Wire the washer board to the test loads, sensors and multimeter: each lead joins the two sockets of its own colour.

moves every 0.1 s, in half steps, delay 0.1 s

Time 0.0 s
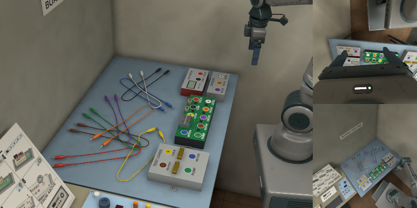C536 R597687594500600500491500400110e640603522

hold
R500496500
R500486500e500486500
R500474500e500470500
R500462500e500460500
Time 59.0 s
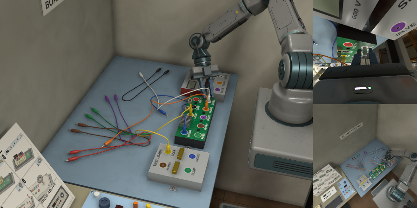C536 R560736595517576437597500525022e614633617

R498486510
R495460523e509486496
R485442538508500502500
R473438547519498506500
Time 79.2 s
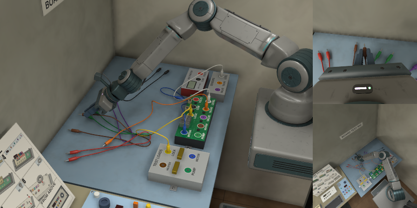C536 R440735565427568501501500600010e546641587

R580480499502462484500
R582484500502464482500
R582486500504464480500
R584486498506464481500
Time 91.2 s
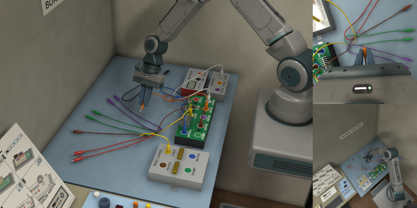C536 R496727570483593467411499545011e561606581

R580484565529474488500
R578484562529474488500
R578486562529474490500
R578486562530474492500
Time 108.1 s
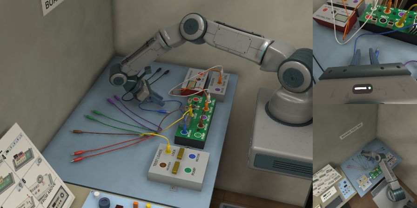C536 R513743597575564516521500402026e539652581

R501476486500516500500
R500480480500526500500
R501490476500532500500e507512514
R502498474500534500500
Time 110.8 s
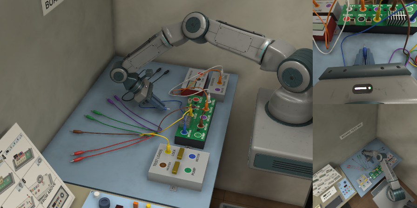C536 R514742587573568493491500400010e542653584

R507454467500474527500e533402509
R508462457498474526500e534410503
R511468449498474526500
R511474449496474526500
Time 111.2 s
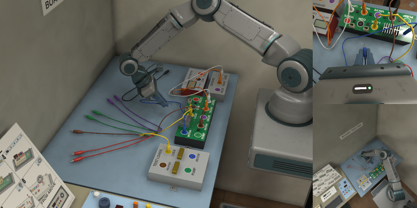C536 R515733579558581506510500401010e548632586

R514480448494474525500
R516482448492474525500
R516484448492474525500
R516484448490472525500e533454499
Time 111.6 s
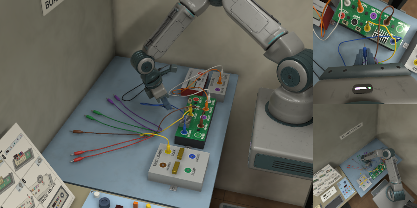C536 R518728568539591513530500405010e555618585

R516484448489472522500e534460501
R517486451489474522500e535462500
R517486451487474524500e535464500
R517484451487474524500e536466502
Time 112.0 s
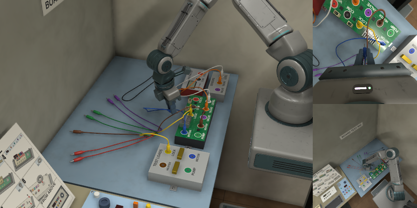C536 R522725557520597512549500413010e562608584

R517484452485474521500
R517486452483474521500
R517488452484472519500
R519488453482472518500
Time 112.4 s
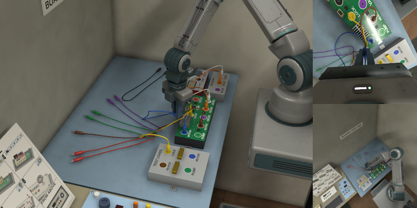C536 R526722546503600503565500424010e570601585

R516486454480474518500
R516486454480474518500
R516488456480474516500
R516488456478474516500e532514532
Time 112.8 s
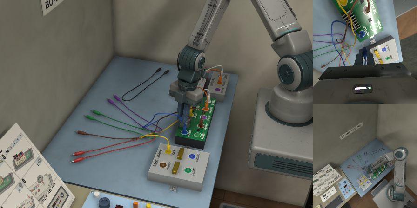C536 R529719536490599488579500439010e577598587

R516488456477472513500e532526540
R518488457477472513500e529534543
R515490458477474513500e528544549
R515492458475474511500
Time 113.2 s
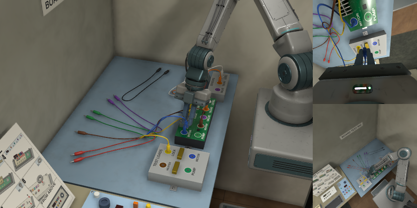C536 R533717527485594469590500456010e583603594

R513494458475474509500
R513498458475472509500
R513508460474472507500
R512518466474474505500
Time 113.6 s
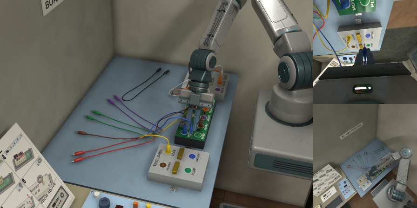C536 R536716518487585450597500475010e588616606

R510538475479478503500
R506554483483482502500
R502558490489490502500e490580516
R500548498e490546506
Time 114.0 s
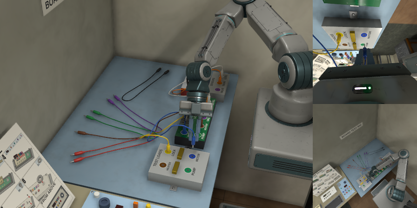C536 R537725513494576436599500490010e587639614

R502528500
hold
hold
hold
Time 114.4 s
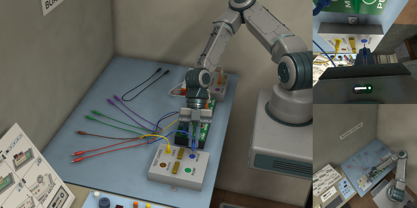C536 R537730513494576435600500490010e586646615

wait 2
R498508498
R499514496
R498514498
R500510500
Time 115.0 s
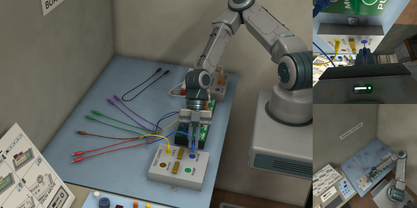C536 R537731512494576435599500490010e585646615

R500510500
R500510500
hold
hold
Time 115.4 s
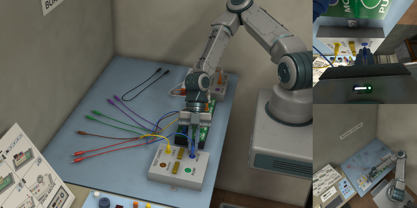C536 R537734512494576435599500490010e584647615

hold
R500510500
R500520500
R500526500
R500528500
